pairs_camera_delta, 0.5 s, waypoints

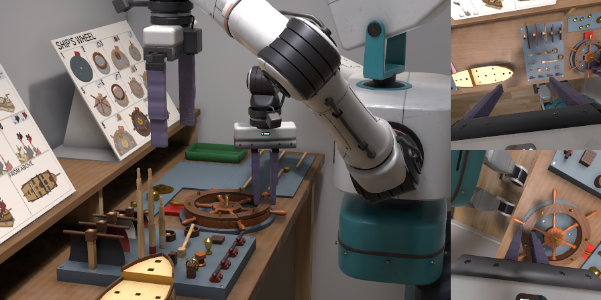R 86 105 1628, 2 96 27, -100 2 -2, 23. L -82 -35 1199, 1 96 28, 26 -27 93, 128. Base. Camera 584, -1 -96 -27

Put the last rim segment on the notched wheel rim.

R: position x=+1 y=+3 z=+1 rotation rx=-0.1 ry=-0.1 rz=+0.2 grip=+15 | L: position x=+0 y=+0 z=+0 | base forward=+0 left=+0 turn_left=+0.0
